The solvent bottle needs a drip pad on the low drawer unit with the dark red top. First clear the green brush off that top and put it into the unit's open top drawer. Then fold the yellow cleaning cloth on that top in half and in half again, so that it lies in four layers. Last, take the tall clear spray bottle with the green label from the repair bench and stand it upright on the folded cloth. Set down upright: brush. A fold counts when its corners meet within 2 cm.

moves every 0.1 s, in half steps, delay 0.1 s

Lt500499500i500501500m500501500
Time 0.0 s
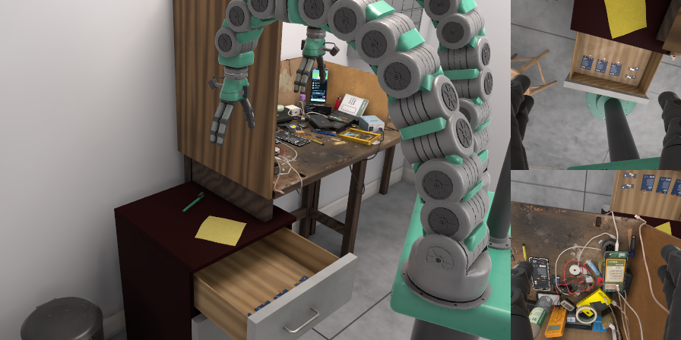C526 R548612638500600500442500419126t500425646i512574647m488574647e595522600 L490623557500600500558500581126t500575645i512426647m488426647e538535519

L497506505502502501500t500494500i500506500m500506500
L492518514503506502500t500488500i500512500m500512500
L484536528508514502500t500488500i500512500m500512500
L475556543513524505500t500490500i500511500m500511500
L467570552517528507500t500493500i500511500m500511500
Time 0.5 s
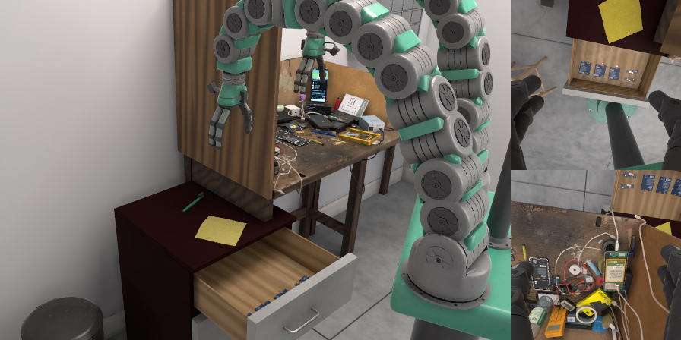C526 R548612638500600500442500419126t500425646i512574647m488574647e595522600 L488628561499600504564498577108t500563646i512438647m488438647e536537520

L466576559518530508500t500495500i500511500m500511500
L464580562520532509500t500495500i500511500m500511500
L463582559520532509500t500494500i500511500m500511500
L465580560522532510500t500493500i500511500m500511500
L464578562522532510500t500492500i500511500m500511500
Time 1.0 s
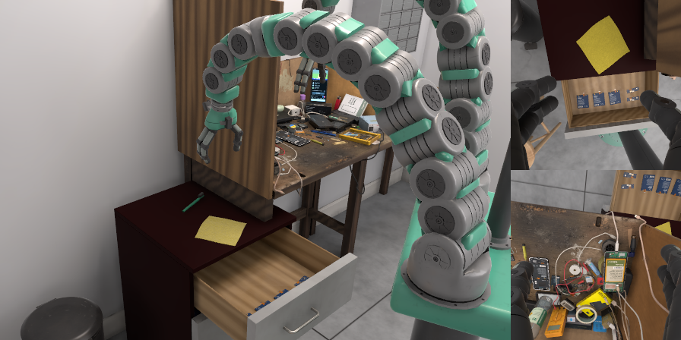C526 R548612638500600500442500419126t500425646i512574647m488574647e595522600 L477651579496597522584491553081t500553646i512455647m488455647e523554526

L466578561520532509500t500491500i500512500m500512500
L466576561522530510500t500491500i500512500m500512500
L470578563521528512500t500491500i500512500m500512500
L473578570520528514500t500492500i500512500m500512500
L476576572517528515500t500489500i500512500m500512500
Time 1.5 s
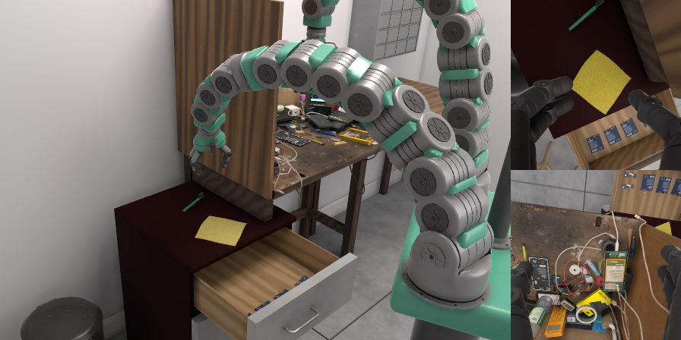C526 R548612638500600500442500419126t500425646i512574647m488574647e595522600 L469670596497592539596492527051t500541646i512472647m488472647e513575533

L478576573518528517500t500488500i500506500m500506500
L479574576517526519500t500488500i500506500m500506500
L482576575516526521500t500487500
L482572578516526524500t500496499i500505499m500505499
L483572576516524524500t500490496i500509497m500509497
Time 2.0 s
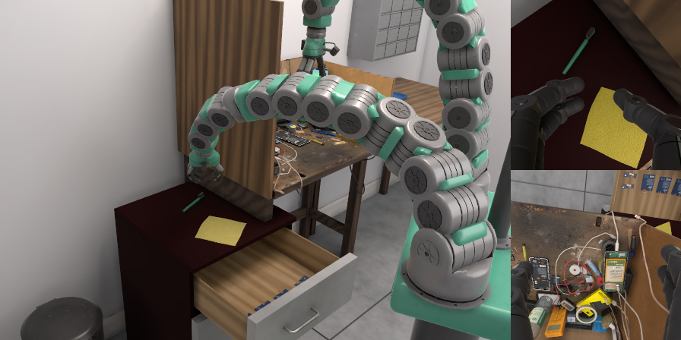C526 R548612638500600500442500419126t500425646i512574647m488574647e595522600 L464688613495586551600504504027t500525646i512481647m488481647e511594543

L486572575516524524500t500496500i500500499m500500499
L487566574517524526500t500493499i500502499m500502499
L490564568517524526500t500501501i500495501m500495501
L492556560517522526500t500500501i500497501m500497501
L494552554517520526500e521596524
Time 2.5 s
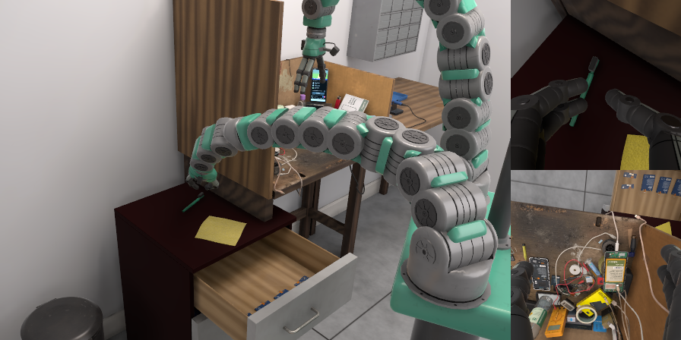C526 R548612638500600500442500419126t500425646i512574647m488574647e595522600 L461705632491576564596525484019t500519645i512483646m488483646e512619555

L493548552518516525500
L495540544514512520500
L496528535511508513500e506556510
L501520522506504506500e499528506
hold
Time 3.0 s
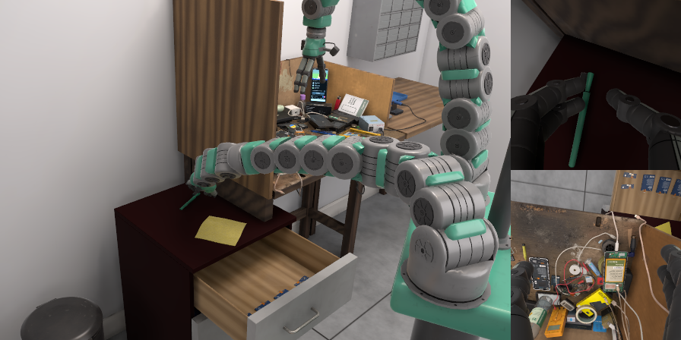C526 R548612638500600500442500419126t500425646i512574647m488574647e595522600 L459716644487567573588542477021t500520646i512481646m488481646e515642560

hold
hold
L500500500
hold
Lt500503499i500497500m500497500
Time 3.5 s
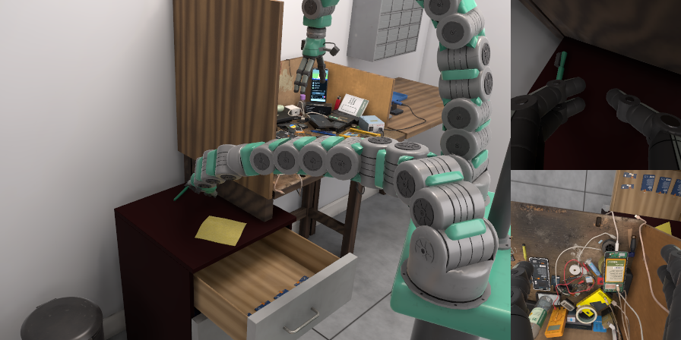C526 R548612638500600500442500419126t500425646i512574647m488574647e595522600 L459716644487566574588543477021t500520646i512481646m488481646e515642560

L495500501503496499500t500506499i500494500m500494500
L487500502505490496500t500506500
L479502504507480492500
L475502506511474490500
L476502509513470489500
L471502506513468489500
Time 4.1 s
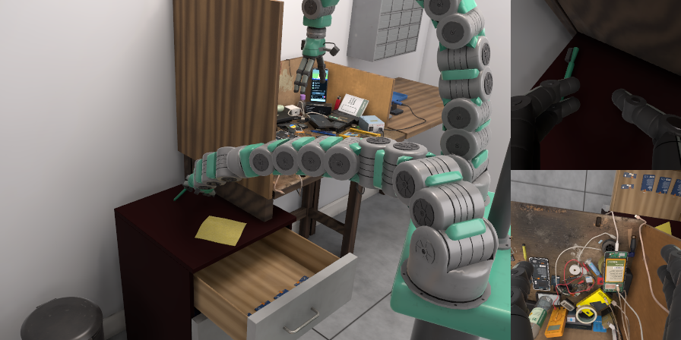C526 R548612638500600500442500419126t500425646i512574647m488574647e595522600 L455716645480563575592538493033t500526646i512476646m488476646e515643560

L468502507512470488500
L467502509512470488500
L467504513512468491500
L468508511512468491500
L466508510512470491500
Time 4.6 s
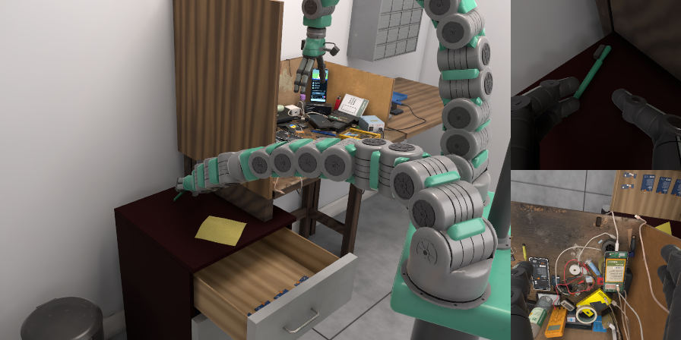C526 R548612638500600500442500419126t500425646i512574647m488574647e595522600 L446717648465557574593527523033t500526646i512475646m488475646e515647562

L467508509512472491500
L474508508509478493500
L485508505506486494500
L492504502
hold
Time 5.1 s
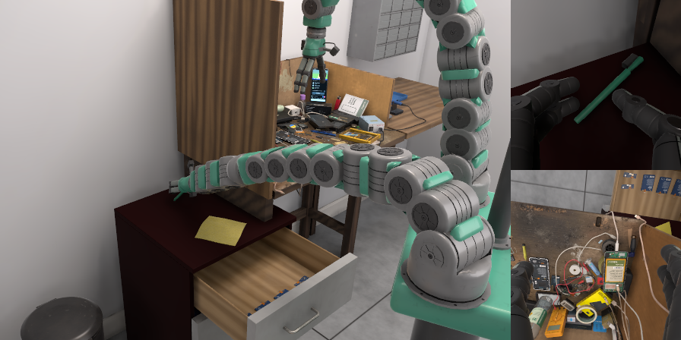C526 R548612638500600500442500419126t500425646i512574647m488574647e595522600 L440718649455555571589519542033t500526646i512475646m488475646e512650563

hold
R500500500
hold
L499502502
L495506504503502502500
L493512508505502503500
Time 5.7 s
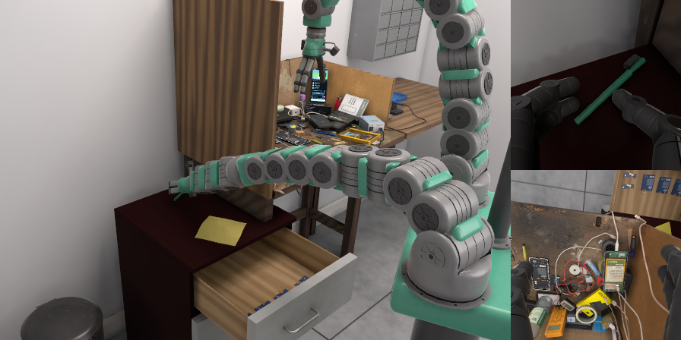C526 R548612638500600500442500419126t500425646i512574647m488574647e595522600 L439719649454554571588518543033t500526646i512475646m488475646e512652562

L492516509
L492514509503502502500
L497514505
R500500500 L502516501t500498500i500502500m500502500
L501506498498502503500t500496499
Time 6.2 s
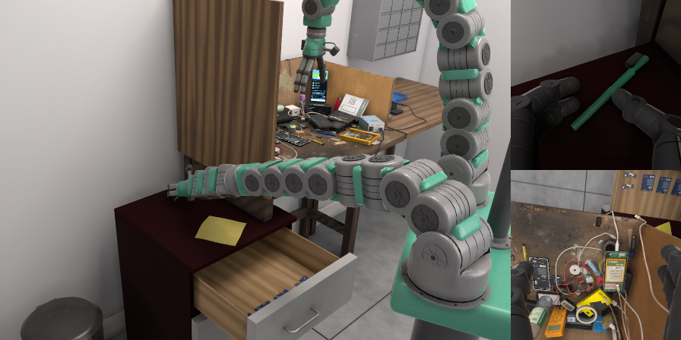C526 R549612638500600500442500419126t500425646i512574647m488574647e595522600 L438723651455552573589519542033t500526646i512475646m488475646e511661561

L504500498495502504500t500497500e493484496
L510500494494504503500
L515500490492504502500t500496499i500503499m500503499
R500500500 L519502488489504503500t500492498i500506499m500506499
L518498490487506502500t500496500i500504500m500504500
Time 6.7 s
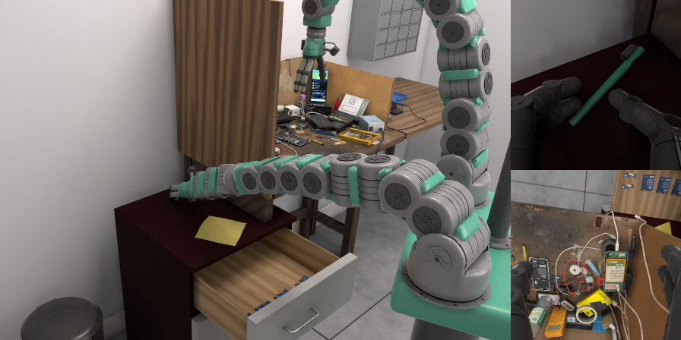C526 R549612638500600500442500419126t500425646i512574647m488574647e595522600 L440723650455554572589522539026t500521645i512478646m488478646e510656560

L519498491486508501500i500503501m500503501
L522500494485508503500t500498501i500503501m500503501
L522498494484508504500t500497501i500504501m500504501
L524498498484508504500t500497501i500505500m500505500
L522498499486506504500t500497501i500505500m500505500
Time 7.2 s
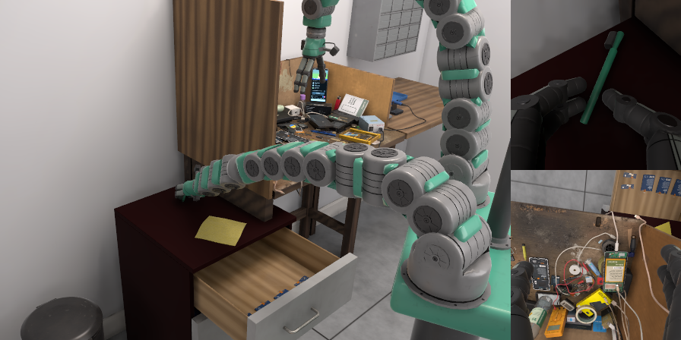C526 R548612638500600500442500419126t500425646i512574647m488574647e595522600 L446723648458562567591530529013t500514645i512484647m488484647e513646564

L521500500488506500500t500496500i500506500m500506500
L518502501491504499500t500495500i500505500m500505500
L512502500493502500500t500495500i500505500m500505500
Lt500495500i500506500m500506500
Lt500496500i500506500m500506500
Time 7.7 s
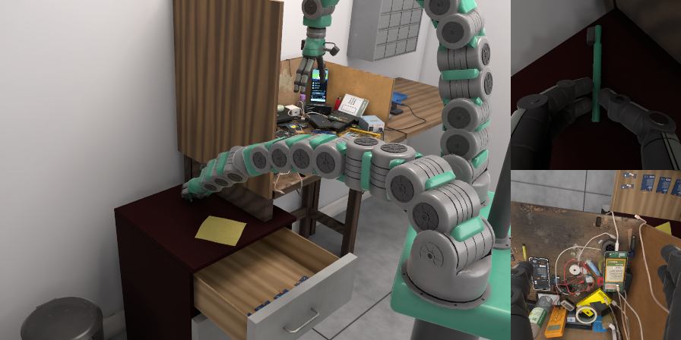C526 R548612638500600500442500419126t500425646i512574647m488574647e595522600 L450723648460567563592534522001t500509646i512491647m488490647e516644567

Lt500497499i500502499m500503499
Lt500495497i500503498m500505497
Lt500493496i500504497m500507496
hold
L501502498t500494497i500505498m500507497
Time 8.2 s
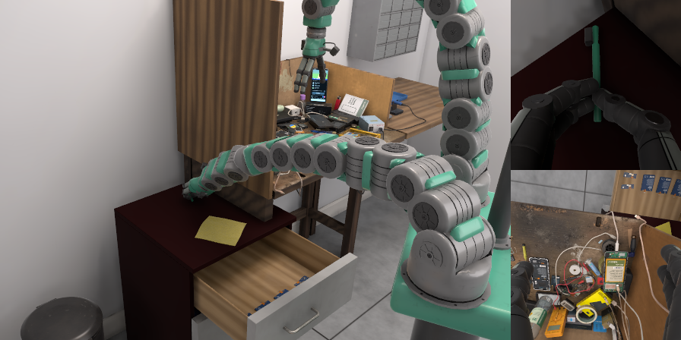C526 R548612638500600500442500419126t500425646i512574647m488574647e595522600 L450723648460567563591534522000t500504644i512495646m488492646e516643567

hold
L502502497496500502500
L504502493495504504500
L505502487495510504500
L505502475496516500500
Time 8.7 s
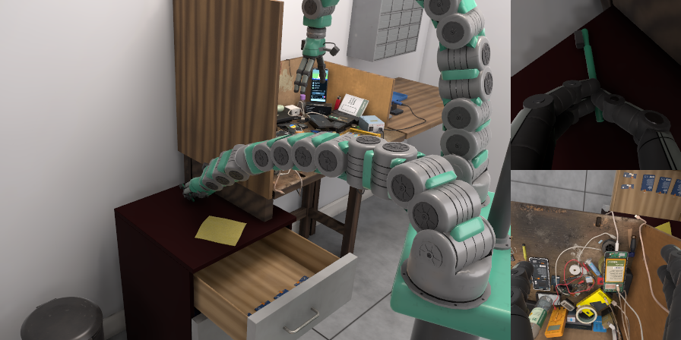C526 R548612638500600500442500419126t500425646i512574647m488574647e595522600 L450723648460567562591536521000t500504644i512496645m488493646e517642567

L507502472495524497500
L505502464497526498500
L500500456497526498500
L494500450495524497500
L491500448495522497500m500506498
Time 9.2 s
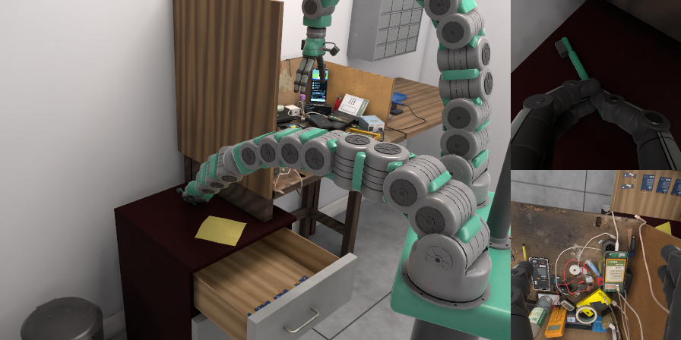C526 R549612638500600500442500419126t500425646i512574647m488574647e595522600 L452723638473570566593536500000t500503644i512496645m488494646e505636555

L490502446495520497500
R500500500 L489502443495520497500
L489502443495520497500
L483502442495518497500
L482502441493516496500
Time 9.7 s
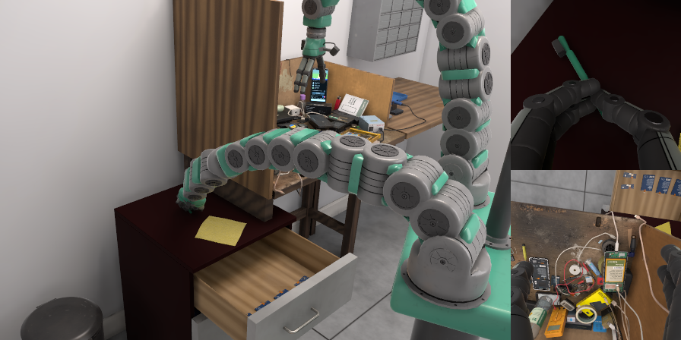C526 R548612638500600500442500419126t500425646i512574647m488574647e595522600 L450723625484573566592535484000t500503644i512496645m488494646e498634546

L478502438492514498500
L479502437492512498500
L482502436492510498500e482492471
L486502436492504498500e487484474
L491502437490500497500
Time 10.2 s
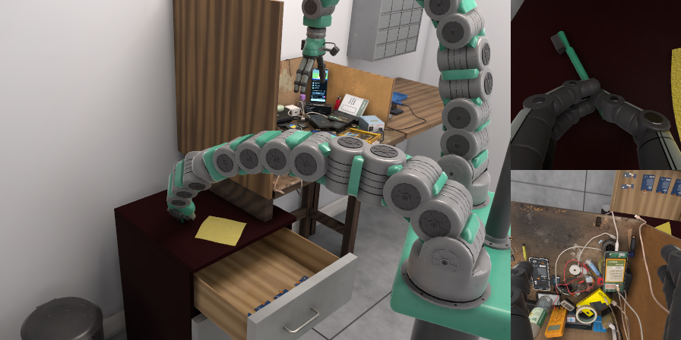C526 R549612638500600500442500419126t500425646i512574647m488574647e595522600 L446723608494578563590531470000t500503644i512496645m488494646e491630535

L494502436489498498500
L499502439489496498500
R500500500 L505502440492492498500
L510502443492492498500
L514502445492490498500
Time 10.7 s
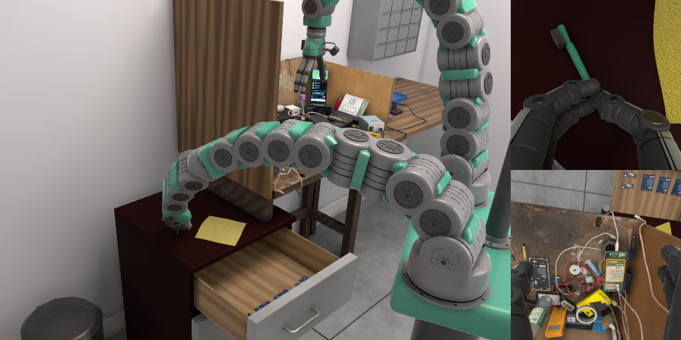C526 R548612638500600500442500419126t500425646i512574647m488574647e595522600 L445723592492582557592528472000t500503644i512496645m488493646e490622528

L513502450492490498500
L515502455492490498500
L515502462494494499500t500496498i500503499m500505498
L513502466494494499500t500495498m500506498
L514502469495494497500
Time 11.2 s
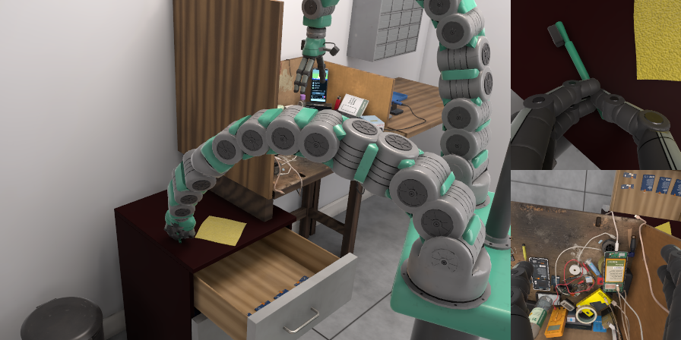C526 R548612638500600500442500419126t500425646i512574647m488574647e595522600 L449723580489585551594526478000t500503644i512496646m488494646e492615523

L512502472497496498500i500504498
L508502479498498499500t500496498
L504502489498498499500t500502500i500498500m500500499
Lt500513501i500488501m500490500
L501500498t500516501i500482501m500487500
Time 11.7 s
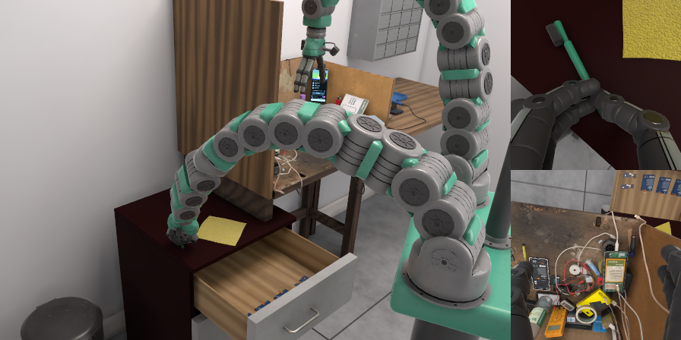C526 R548612638500600500442500419126t500425646i512574647m488574647e595522600 L451723575488586549595524480000t500504644i512495646m488493646e493613521

L499496502t500519502m500484501
L498486508
L494480518498498499500t500510501
L487478539493492496500t500504500i500498500m500498500
L479480560489486491500t500501500
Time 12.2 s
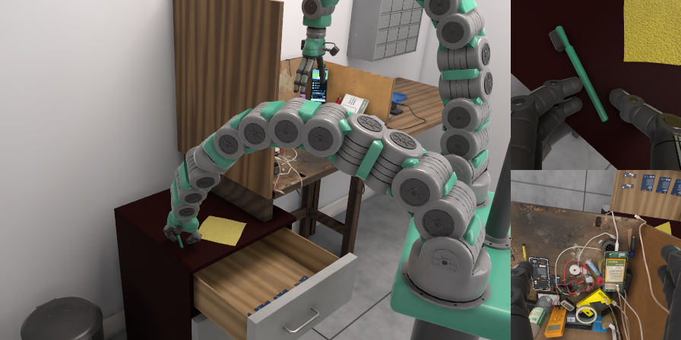C526 R548612638500600500442500419126t500425646i512574647m488574647e595522600 L450720577488587548595523481030t500525646i512478647m488477647e493611524

L476484572485484489500t500499500
L475490571485482489500
L479492560487482490500t500499500
R500500500 L484496544490486494500
L490498524495492497500
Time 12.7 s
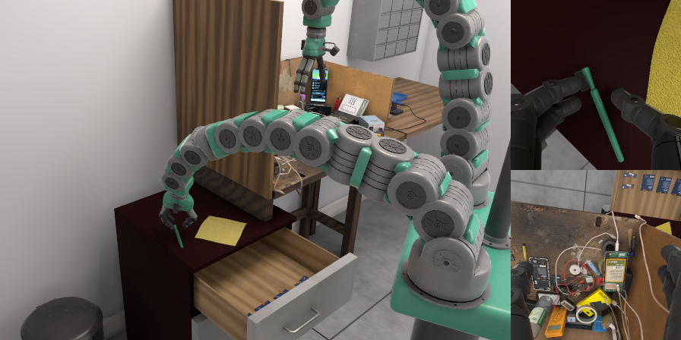C526 R548612638500600500442500419126t500425646i512574647m488574647e595522600 L444717594491593534599512493030t500525646i512477647m488477647e494619539

hold
hold
hold
R500500500 L492506509494494499500
L483510518489490496500
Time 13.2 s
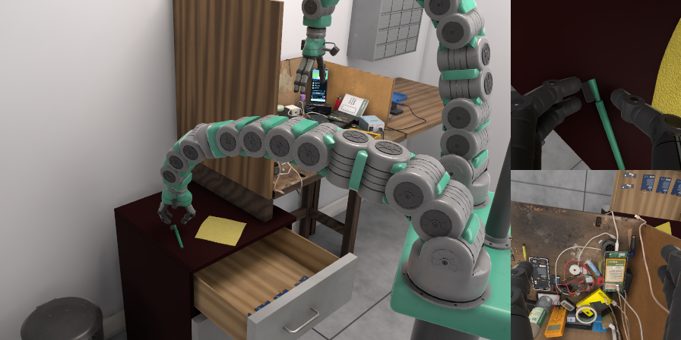C526 R548612638500600500442500419126t500425646i512574647m488574647e595522600 L443717596491594533599512495030t500524646i512477647m488477647e494619540

L482520515490492497500
L489524507496494500500t500497500i500503500m500503500
R500500500 L496526502497498501500t500495500i500505500m500505500
L501520503t500495500m500505500
L502514501t500495500i500505500m500505500
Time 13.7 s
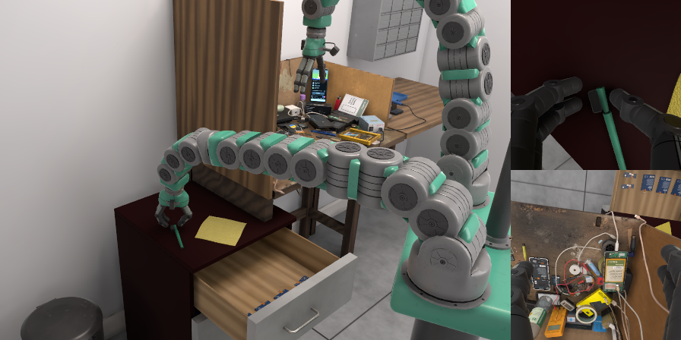C526 R548612638500600500442500419126t500425646i512574647m488574647e595522600 L440722598491596526600509500026t500522646i512479647m488479647e494631545

Lt500495500i500505500m500505500
L500504500t500495500i500505500m500505500
Lt500495500i500505500m500505500
Lt500495500i500505500m500505500
Lt500500499i500505500m500501500
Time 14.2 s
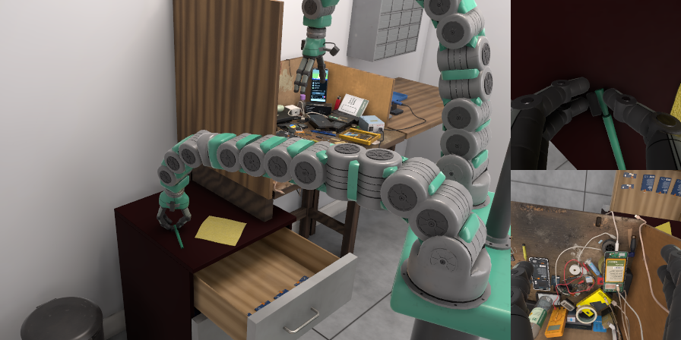C526 R548612638500600500442500419126t500425646i512574647m488574647e595522600 L440723598491596526600509500012t500515646i512487647m488485647e494633545

L501504498500502500500t500501500i500505500
L504504498500506500500i500505500m500500499
L507504495500518500500i500505500
L512504491500530500500t500498499i500501499m500503499
L514504488500536500500t500496498i500502498m500506498
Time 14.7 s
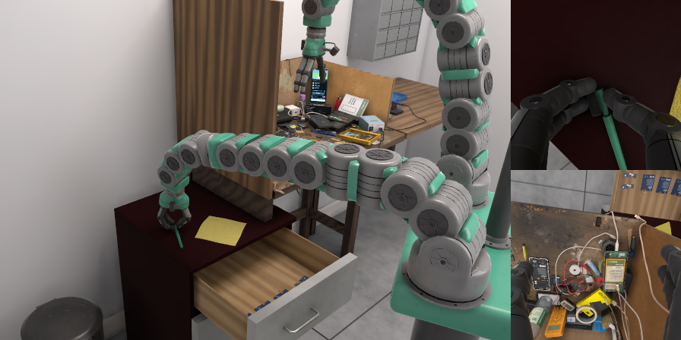C526 R548612638500600500442500419126t500425646i512574647m488574647e595522600 L441723598493596527599510491009t500515645i512493647m488485647e493632543

L517502487500540500500t500497499
L517502487500540500500t500497499
L516502489500540500500
L514502492500534504500
L513500494501528510500
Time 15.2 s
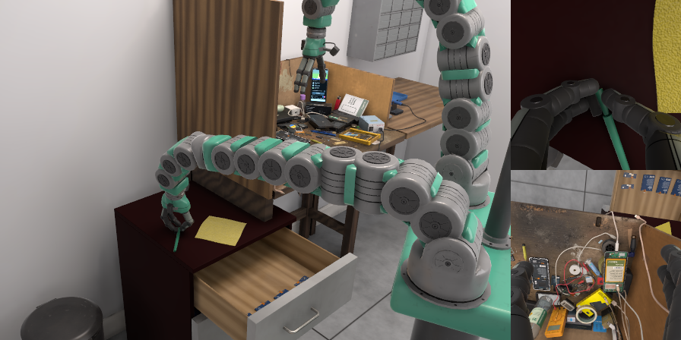C526 R548612638500600500442500419126t500425646i512574647m488574647e595522600 L446723595501596528590511457006t500514645i512495645m488486646e491632539

L509500496504518521500t500498500i500499501m500505499e515454490
L507498500506510529500e529442494
L509498496506506534500
L509498496506504534500
L506500497505504535500t500497499i500501500
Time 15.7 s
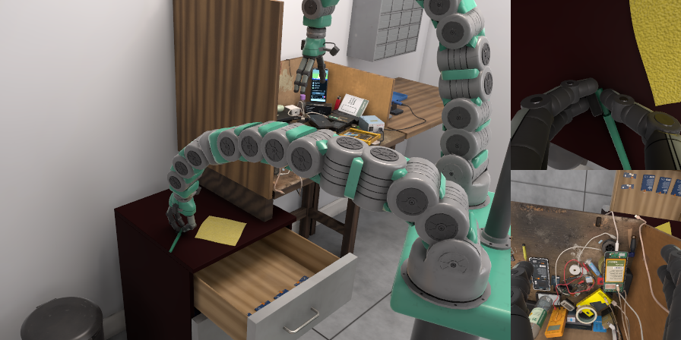C526 R548612638500600500442500419126t500425646i512574647m488574647e595522600 L448723594484593532579532447005t500513645i512494646m488487647e498619539

L505498499503504534500m500505499
L510500499503506534500i500502499
L508500498503508534500
L505500499501508533500
L505502499500508532500i500501500
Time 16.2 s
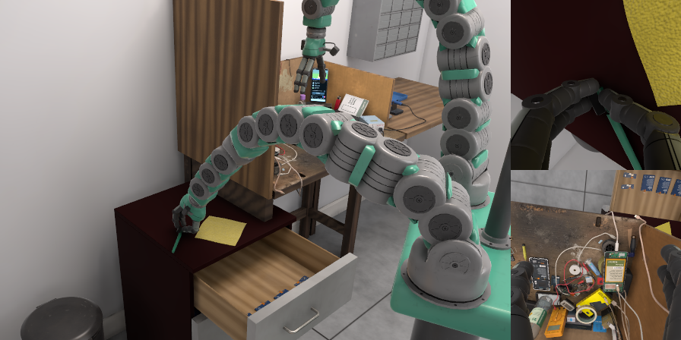C526 R548612638500600500442500419126t500425646i512574647m488574647e595522600 L449722594460584536564553445002t500511644i512495645m488489646e508616542

L507500500498508527500
L508500498500508521500
R500500500 L505500496499504513500
Lt500499500m500503499
hold
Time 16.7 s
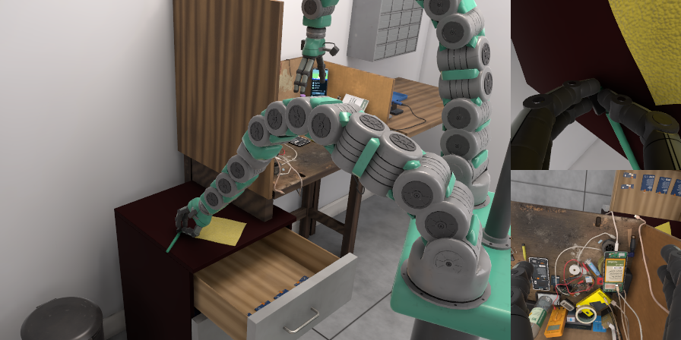C526 R548612638500600500442500419126t500425646i512574647m488574647e595522600 L449722593446575539548565441001t500510644i512496645m488490646e514617546

hold
L499498502501496491500
L501498503502490480500t500501501i500497501m500500499
L500498500505486473500t500503501i500493501m500498500e485492482
L500498500504484470500t500505501i500491501m500496500e482498475
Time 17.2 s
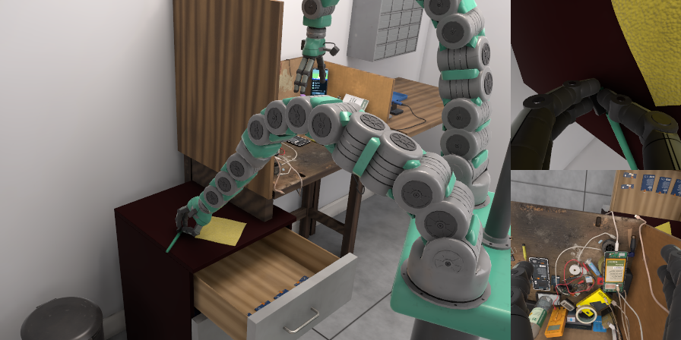C526 R548612638500600500442500419126t500425646i512574647m488574647e595522600 L450722594450578537556562444001t500511645i512495646m488490646e512615545

L503498499504486470500i500492501m500496501e477498475
L501496503504488474500
L502500501503492483500
R500500500
hold
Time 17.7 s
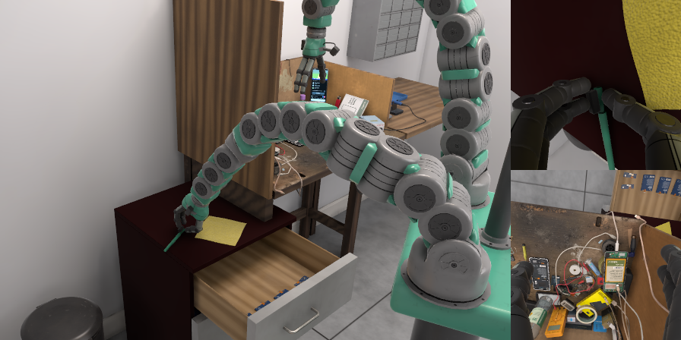C526 R548612638500600500442500419126t500425646i512574647m488574647e595522600 L451722593463586535573550453011t500515645i512486647m488486647e508614542

L497500501
R500500500 L497498501
L497494501
L498490499
L498486499t500503500i500497500m500497500
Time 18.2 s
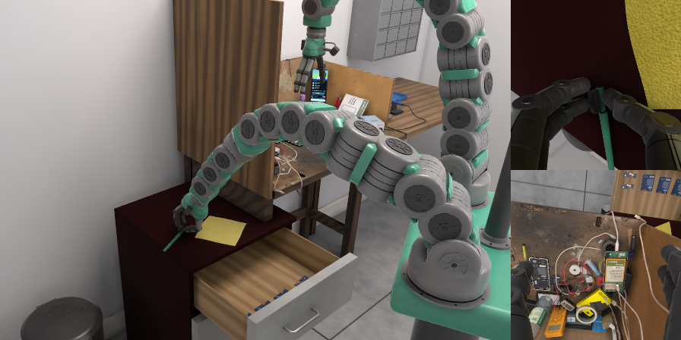C526 R548612638500600500442500419126t500425646i512574647m488574647e595522600 L450721593464586535573550453011t500515645i512486647m488486647e508613542

L500476500t500505500i500495500m500495500
L502466501
L502462501
L503466499
L501480498501500498500
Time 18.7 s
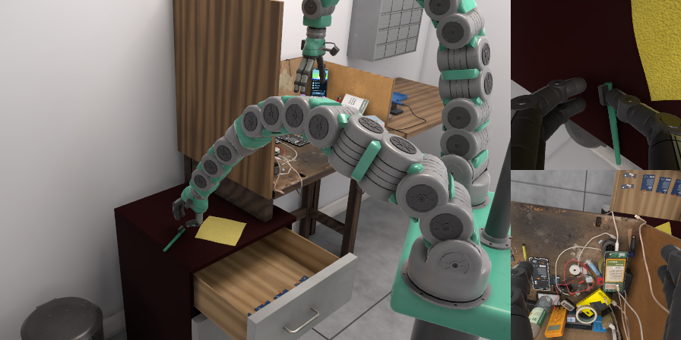C526 R548612638500600500442500419126t500425646i512574647m488574647e595522600 L450714594463586535572550453020t500520645i512482647m488482647e510608542

hold
hold
hold
L498502499499504495500
L496504500498508487500
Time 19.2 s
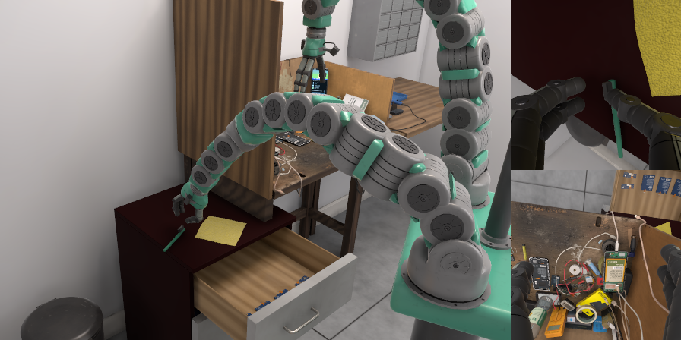C526 R548612638500600500442500419126t500425646i512574647m488574647e595522600 L450712593464587535573549453021t500520645i512481647m488481647e509607541

L491504499496514479500
L490508497496518472500
L486504496495520469500
L489506496495520469500
L486504496497518473500
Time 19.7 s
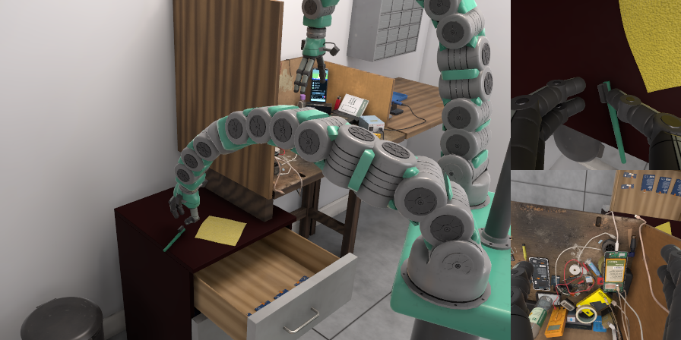C526 R548612638500600500442500419126t500425646i512574647m488574647e595522600 L449713593489593535574531440021t500520645i512481647m488481647e495615533

L489506498497516473500e452568488
L487504499497514477500e462572498
L491504499497512482500e475580504
L494506494498508487500e485576503
L498504496500504493500e495548501
